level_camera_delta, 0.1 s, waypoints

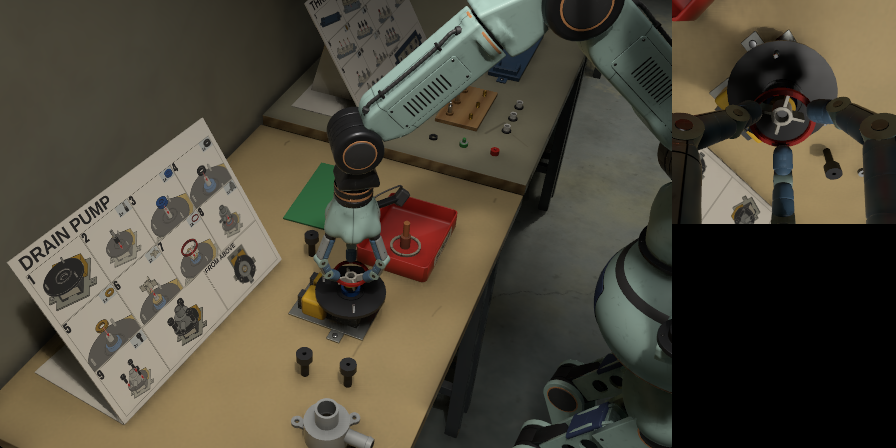R 29 864 893, 0 100 0, -1 0 -100, 42, tips 0 -29 146, 26 14 146, -26 14 146. Base. Camera 976, 0 65 76, 100 -1 0

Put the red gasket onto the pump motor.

R500506500500499500485t500507498i488494496m511495496 B500500500
